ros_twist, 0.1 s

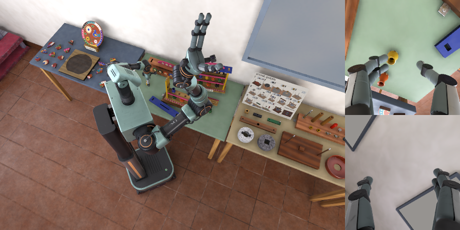R 321 -257 2087, 22 -30 93, 15 95 28, 126, tips 0 -75 146, 12 74 147, -12 74 147. L 277 552 850, -2 1 -100, -31 -95 0, 61, tips 0 39 145, 12 -38 147, -12 -38 147. Base. Camera 61 -634 2553, 15 41 -90, 92 -39 -3

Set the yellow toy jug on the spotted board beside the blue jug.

right_twist: {linear: {x: 0.000, y: 0.000, z: 0.000}, angular: {x: 0.00, y: 0.00, z: 0.00}}
right_gripper: {position: 0.126}
right_thumb: {thumb_x: 0.000, thumb_y: 0.000, thumb_z: 0.000}
right_index: {index_x: 0.000, index_y: 0.000, index_z: 0.000}
right_middle: {middle_x: 0.000, middle_y: 0.000, middle_z: 0.000}
left_twist: {linear: {x: -0.008, y: 0.060, z: -0.060}, angular: {x: 0.00, y: -0.09, z: 0.06}}
left_gripper: {position: 0.061}
left_thumb: {thumb_x: 0.000, thumb_y: 0.000, thumb_z: 0.000}
left_index: {index_x: 0.000, index_y: 0.000, index_z: 0.000}
left_middle: {middle_x: 0.000, middle_y: 0.000, middle_z: 0.000}
cmd_vel: {linear: {x: 0.000, y: 0.000}, angular: {z: 0.00}}
